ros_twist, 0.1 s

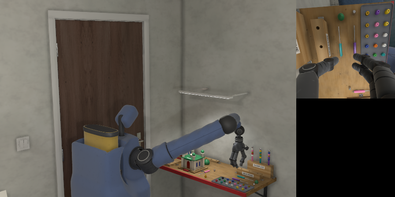R 806 -472 110, 0 0 -100, -98 18 0, 40, tips 0 -32 176, 15 31 178, -15 30 178. Base. Camera -1581 -1869 1049, 71 69 -16, 70 -72 -1

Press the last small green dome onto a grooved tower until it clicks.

twist: {linear: {x: -0.008, y: -0.241, z: -0.084}, angular: {x: 0.05, y: 0.00, z: -0.87}}
gripper: {position: 0.040}
thumb: {thumb_x: 0.000, thumb_y: 0.000, thumb_z: 0.000}
index: {index_x: 0.000, index_y: 0.000, index_z: 0.000}
middle: {middle_x: 0.000, middle_y: 0.000, middle_z: 0.000}
cmd_vel: {linear: {x: 0.000, y: 0.000}, angular: {z: 0.00}}
